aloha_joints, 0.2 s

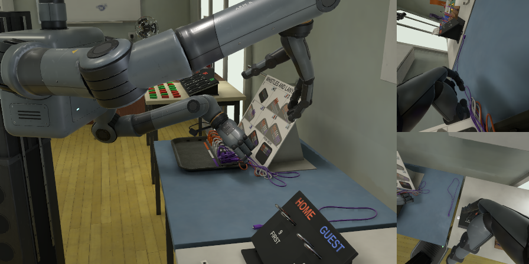R joints 80 49 -44 57 -88 107 -152, 589 -138 385, -62 24 -75, 78 15 -61, 96, tips 17 -13 122, 29 106 123, 6 107 125, -18 107 121. L joints -13 20 0 125 34 -61 -65, 514 297 69, 53 27 -80, -49 87 -3, 8, tips 17 -29 108, 25 -64 109, 6 -44 75, -13 -40 66. Torso joints 657. Base. Camera 597 -975 558, -18 94 -30, 98 18 -1
[-0.223, 0.341, 0.002, 2.185, 0.592, -1.060, -1.140, 0.09, 0.017, -0.029, 0.108, 0.025, -0.064, 0.109, 0.006, -0.044, 0.075, -0.013, -0.040, 0.066, 1.389, 0.856, -0.764, 0.996, -1.540, 1.868, -2.649, 1.00, 0.017, -0.013, 0.122, 0.029, 0.106, 0.123, 0.006, 0.107, 0.125, -0.018, 0.107, 0.121, 0.657, 0.000, 0.000, 0.000]

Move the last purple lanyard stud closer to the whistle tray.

[-0.004, 0.375, -0.077, 2.086, 0.717, -1.348, -0.991, 0.09, 0.017, -0.029, 0.108, 0.026, -0.064, 0.109, 0.006, -0.044, 0.074, -0.013, -0.040, 0.066, 1.387, 0.856, -0.764, 0.993, -1.540, 1.866, -2.652, 1.00, 0.017, -0.013, 0.122, 0.029, 0.106, 0.124, 0.006, 0.107, 0.125, -0.018, 0.107, 0.121, 0.658, 0.000, 0.000, 0.000]
